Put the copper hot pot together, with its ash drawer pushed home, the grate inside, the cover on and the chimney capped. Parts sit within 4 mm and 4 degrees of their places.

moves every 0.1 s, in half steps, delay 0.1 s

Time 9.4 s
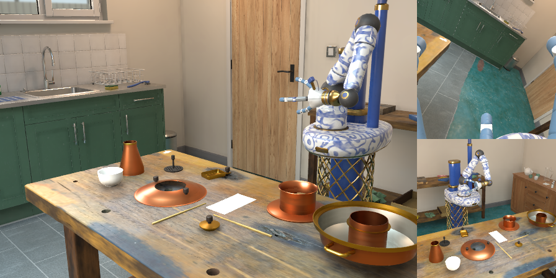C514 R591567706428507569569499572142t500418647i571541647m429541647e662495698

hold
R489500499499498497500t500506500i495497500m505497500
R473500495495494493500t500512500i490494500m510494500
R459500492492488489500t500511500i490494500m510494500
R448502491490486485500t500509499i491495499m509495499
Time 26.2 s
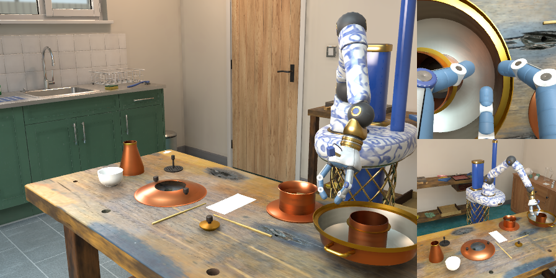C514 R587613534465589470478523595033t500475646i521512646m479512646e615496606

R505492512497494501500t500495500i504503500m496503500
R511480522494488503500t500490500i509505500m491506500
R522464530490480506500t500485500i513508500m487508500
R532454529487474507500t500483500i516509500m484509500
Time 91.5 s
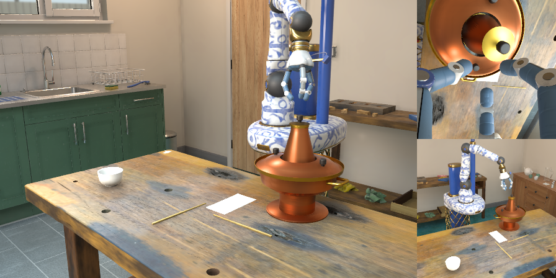C514 R576549607495595469415480452044t500469647i526515646m474515647e573469705

R507484563t500482500i517510500m483509500
R506490540t500482500i516510500m484509500
R502496517i511506500
R500500504
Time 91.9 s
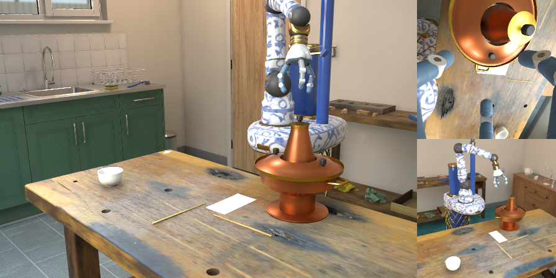C514 R578546621495595469415480452095t500444647i548528647m452527647e571470720

hold
R500500500
hold
hold
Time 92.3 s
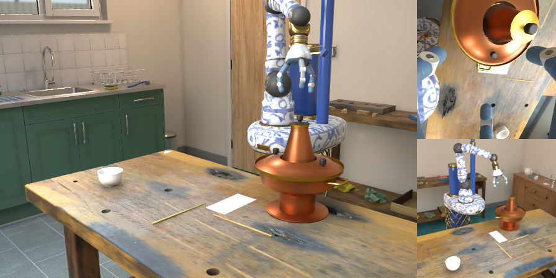C514 R578546621495595470415481452102t500440647i551529647m449529647e571470720

hold
hold
hold
hold
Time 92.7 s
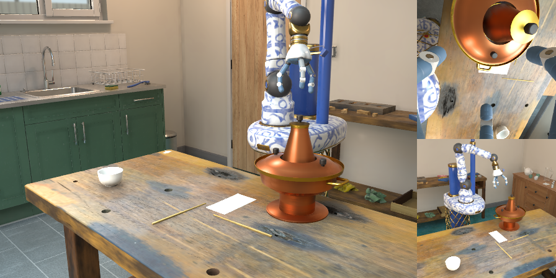C514 R578546621495595470415481452102t500440647i551529647m449529647e571470720

hold
hold
hold
hold
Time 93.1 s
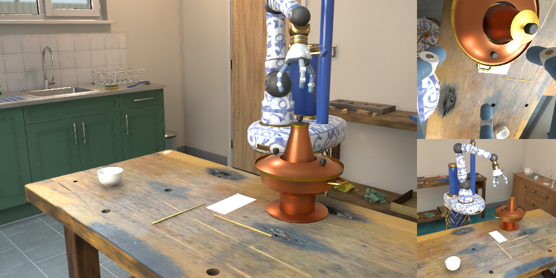C514 R578546621495595470415481452102t500440647i551529647m449529647e571470720

done
